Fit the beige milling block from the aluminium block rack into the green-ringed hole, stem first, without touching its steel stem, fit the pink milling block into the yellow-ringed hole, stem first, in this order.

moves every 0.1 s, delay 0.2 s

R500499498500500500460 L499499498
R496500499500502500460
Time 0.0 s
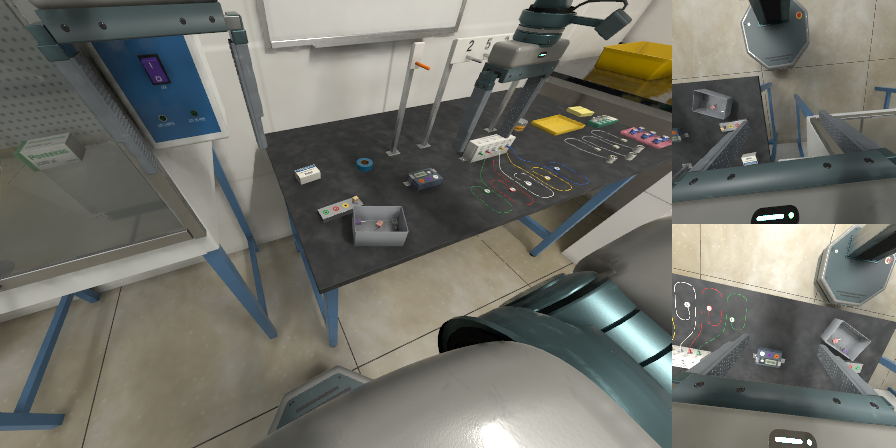C549 R580562370500600500410500457128e636498306 L458541321500600500410500457128e385494281

R490503500500506500460
R480507501500512500460
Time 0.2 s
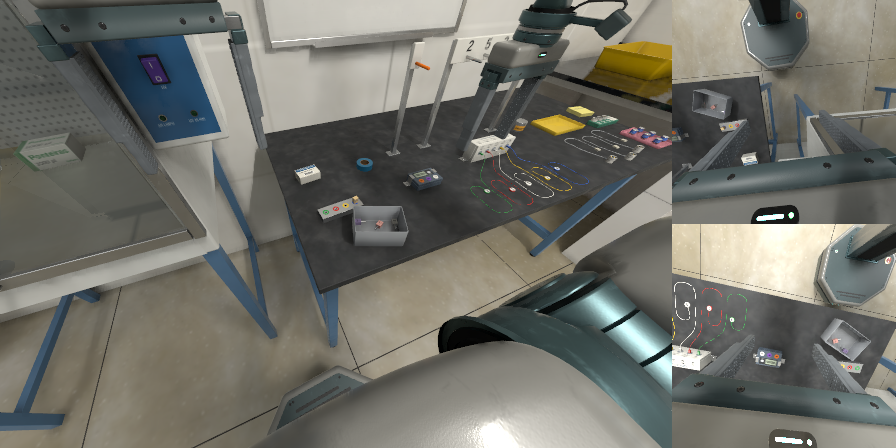C549 R580562370500600500410500457088e636498306 L458541321500600500410500457128e385494281

R471511501500517500460
R463513502500521500478
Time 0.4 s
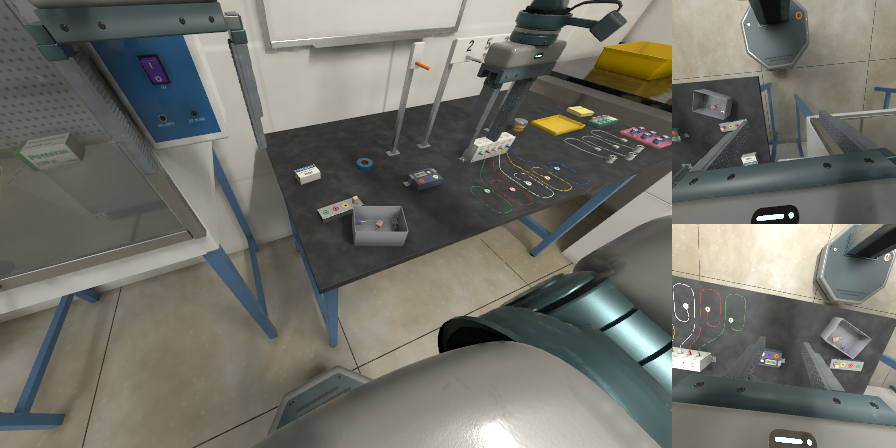C549 R578563370500600500408500462048e635497307 L458541321500600500410500457128e385494281

R459515503501523500500
R458516503501525500500
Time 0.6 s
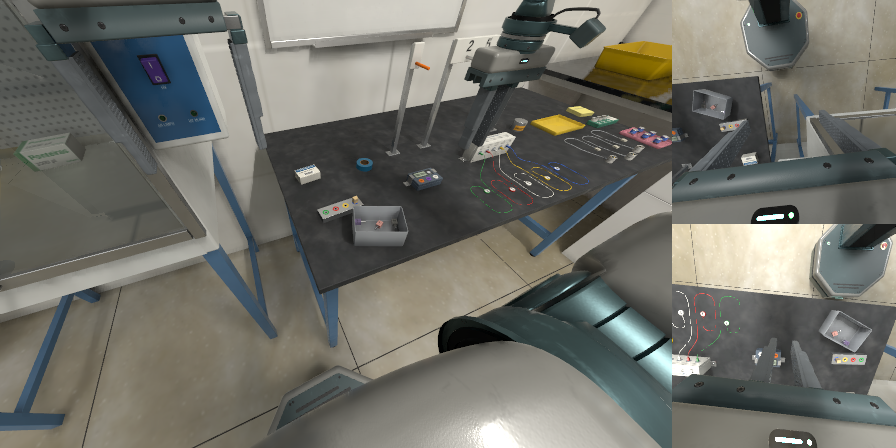C549 R573565371500600500404500472026e631493309 L458541321500600500410500457128e385494281

R457516503501525501500
R457516503500526501500
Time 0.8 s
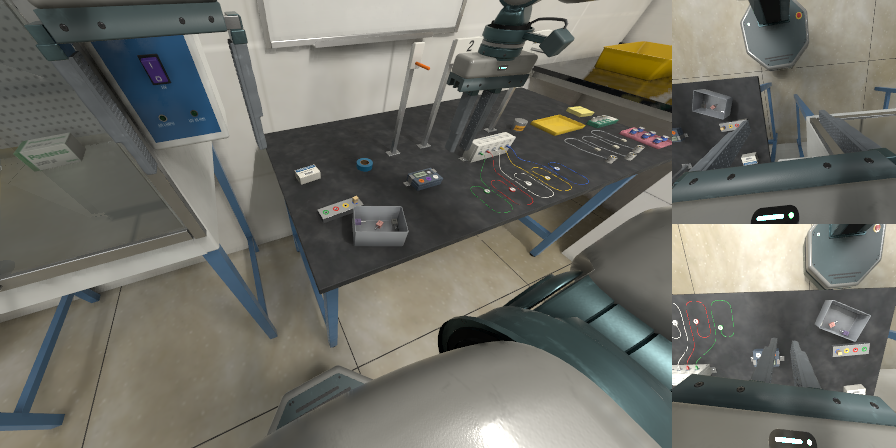C549 R566568371501600500401501486026e625488312 L458541321500600500410500457128e385494281

R457516503500526501500
R457517503500526501500e462485525
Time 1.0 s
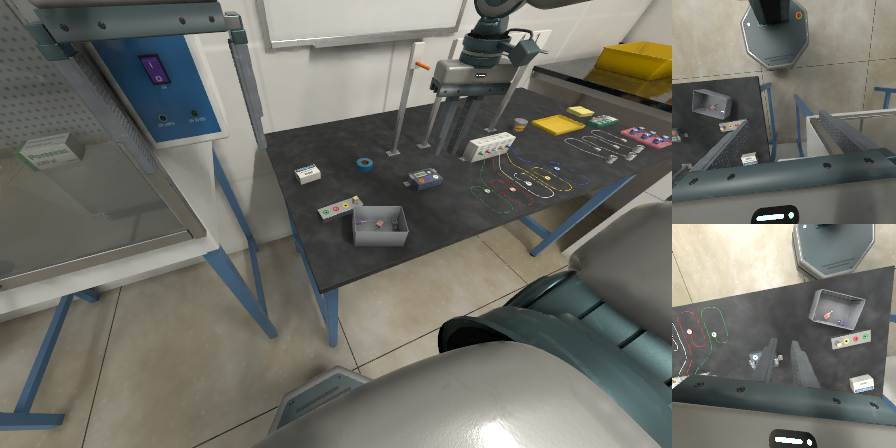C549 R557572372501600500400501504026e619484315 L458541321500600500410500457128e386494281

R457517503501525501500e468496528
R457517503501525501500e474506532
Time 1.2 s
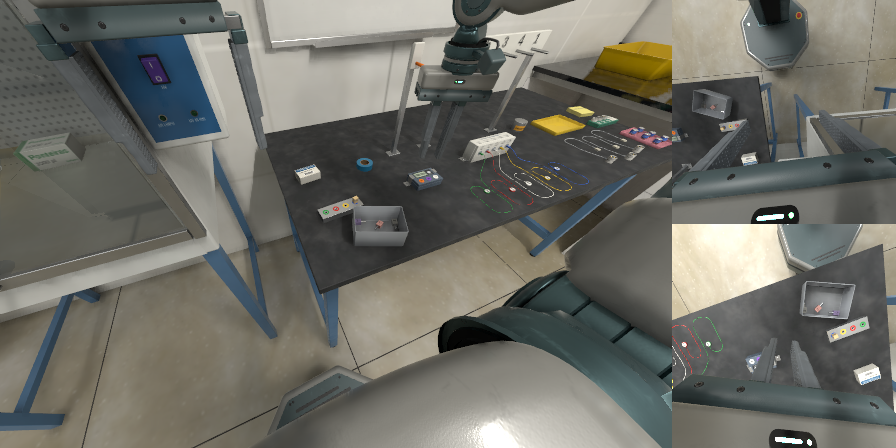C549 R551575373501600499402501518026e613481319 L458541320500600500410500457128e386494281

R457518503501525501500e477513534
R458519503501525501500e477516535
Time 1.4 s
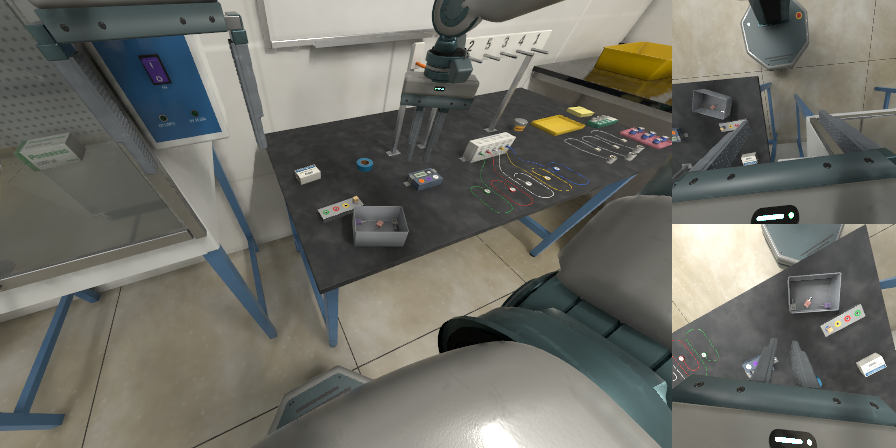C549 R544578373501600500405501532026e608481323 L458541320500600500410500457128e386494281

R458520503501526501500e477518535
R459521503500526501500e476519535
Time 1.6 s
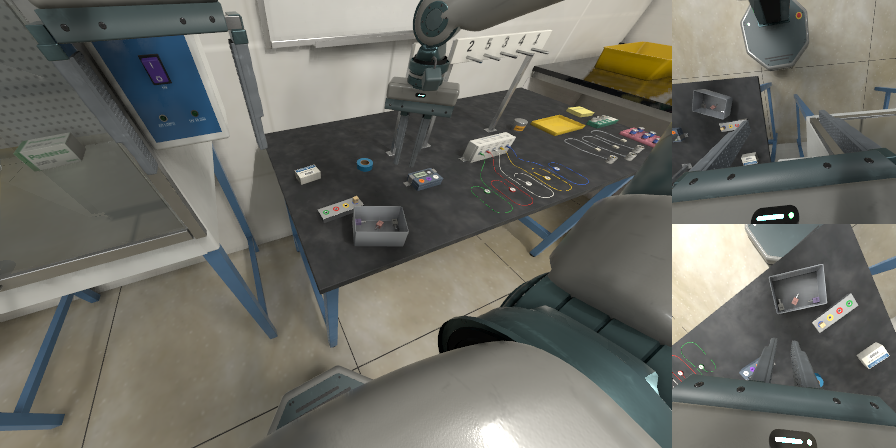C549 R539580374501600500409501541026e604483329 L458541320500600500410500457128e386494281

R460522503500526501500e476521534
R462525503500525501500e477524534
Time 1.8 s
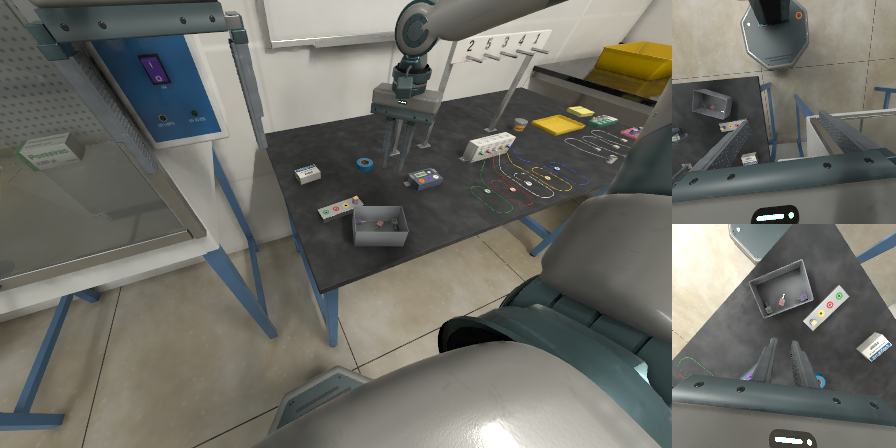C549 R532583375501600500416501554026e600485334 L458541320500600500410500457128e386494281

R465528503501525501500e476524532 L500500499
R470532502501525501500e475520527
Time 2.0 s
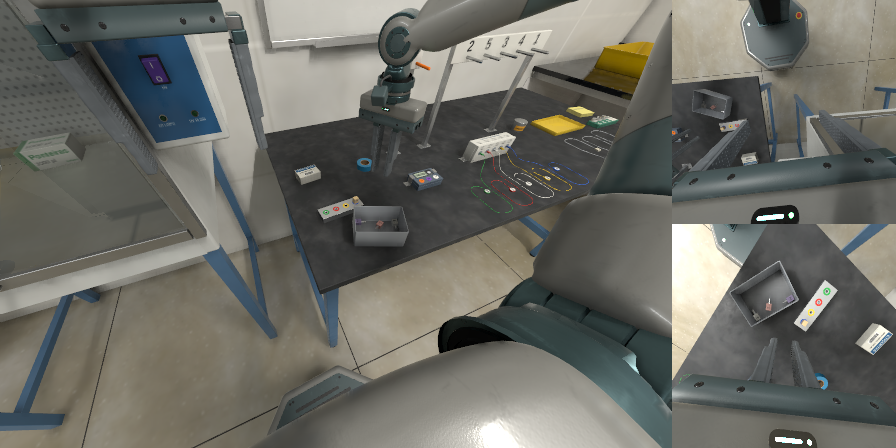C549 R525589375501600500427501568026e596489339 L458541320500600500410500457128e386494281

R475535501501525501500e477522525
R480533500500522501500e481521522
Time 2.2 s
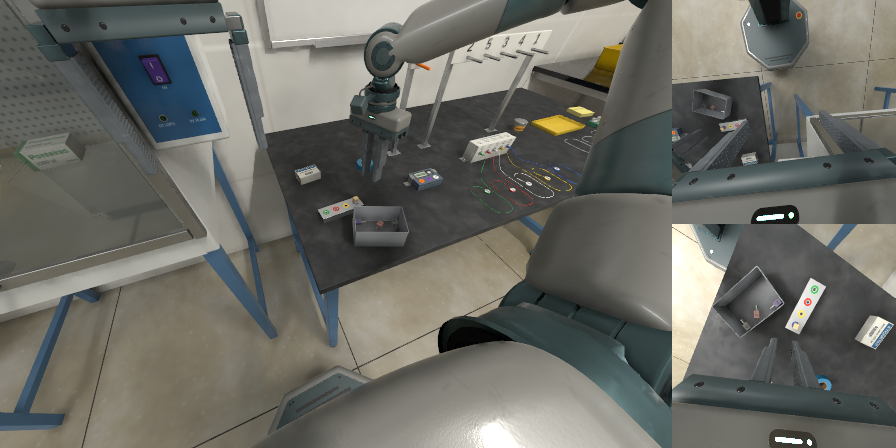C549 R520594376501600500437501578026e592492344 L458541321500600500410500457128e386493281

R485528500500518501500e485518518
R490519499500512501500
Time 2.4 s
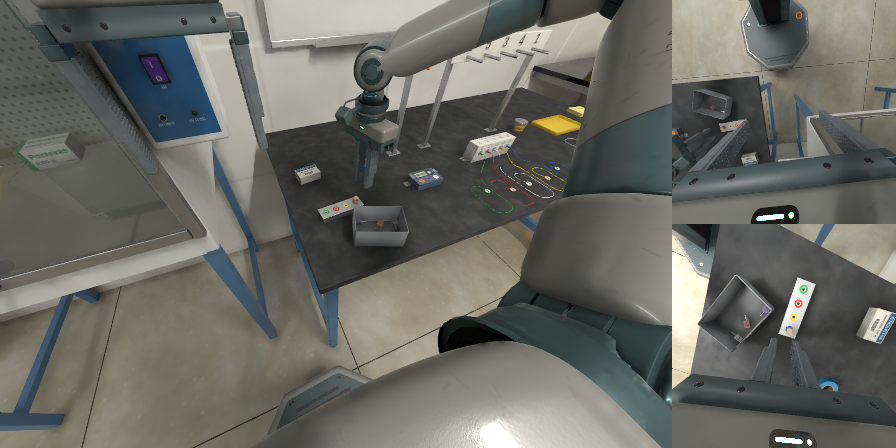C549 R517600376501600500448501585026e589495348 L458541320500600500410500457128e386494281

L500499498
hold
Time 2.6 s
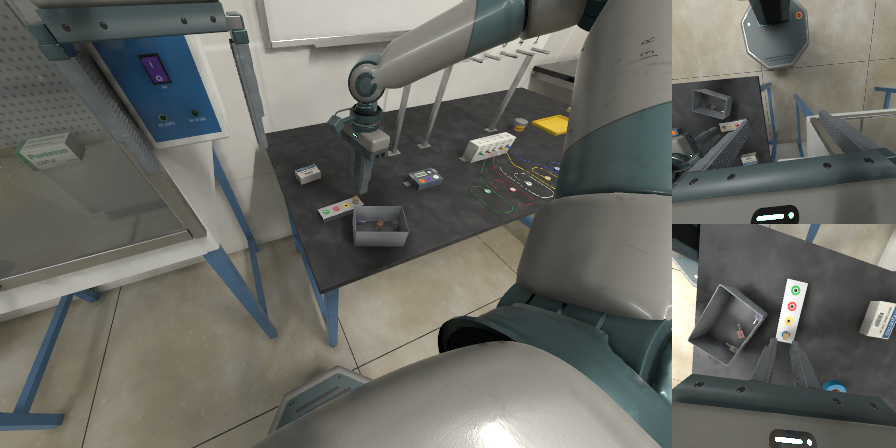C549 R515603376500600500453501588026e587497350 L458541320500600500410500457128e386493281

hold
R499499499
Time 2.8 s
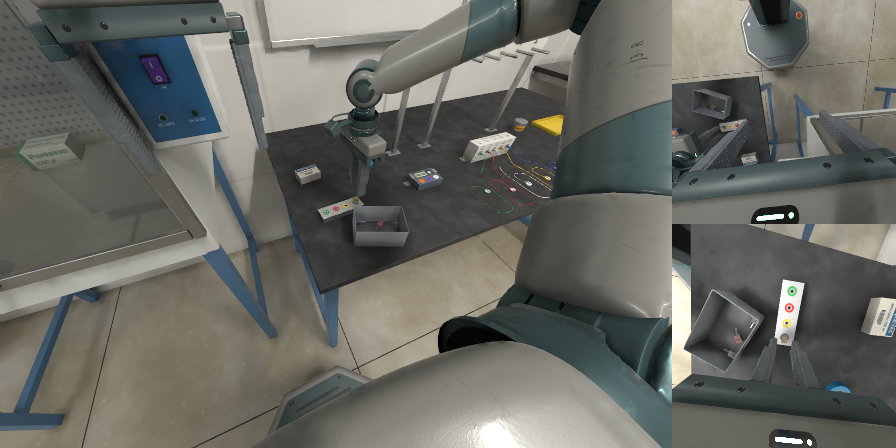C549 R515603376500600500454500589026e587498350 L458541320500600500410500457128e386493281

hold
hold
R499501499500497500500
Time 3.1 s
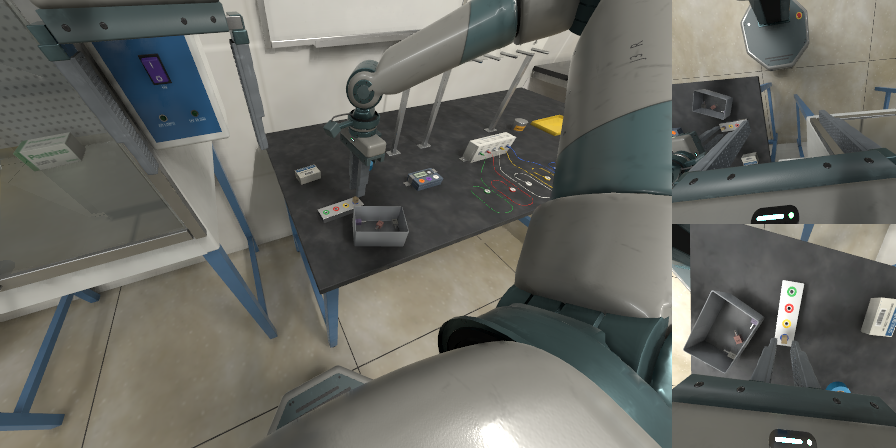C549 R515604376500600500455500589026e587498350 L458541320500600500410500457128e386493281

R499504498501494500500
R499508498501491500500
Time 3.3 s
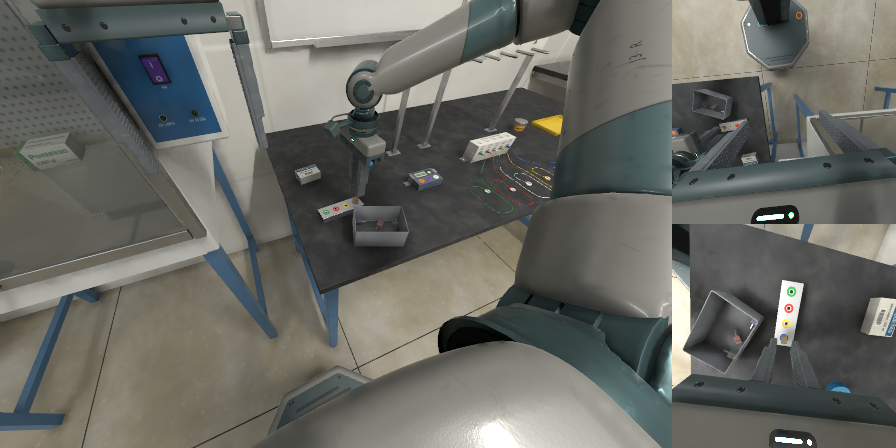C549 R515604376500600500454500589026e586498350 L458541320500600500410500457128e386493281

R500510498500489500500
R500513499500491500500
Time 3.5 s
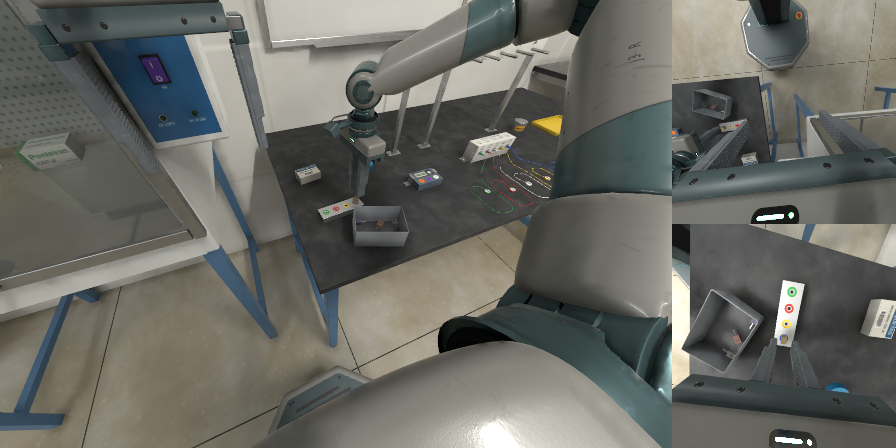C549 R515604376500600500451500587026e586498351 L458541320500600500410500457128e386493281

R500514499500494500500
R499514499
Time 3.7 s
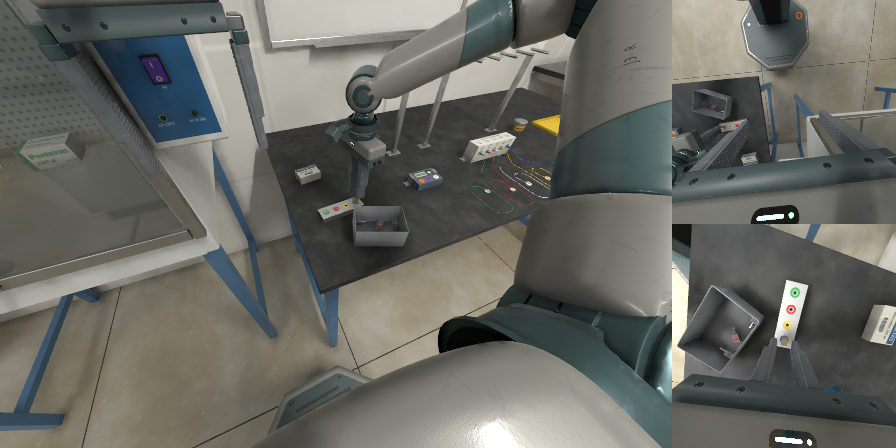C549 R515606376500600500446500584026e586500351 L458541320500600500410500457128e386493281

R499512499
R499508499
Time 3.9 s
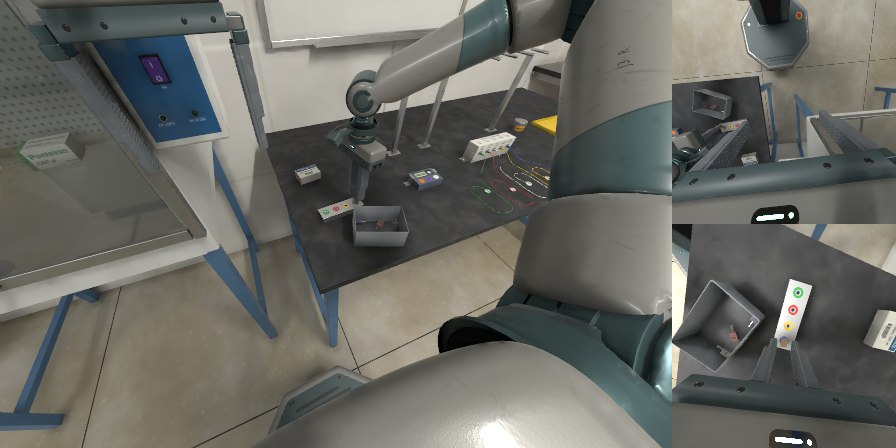C549 R515610376500600500443500582026e586501352 L458541320500600500410500457128e386493281

hold
hold
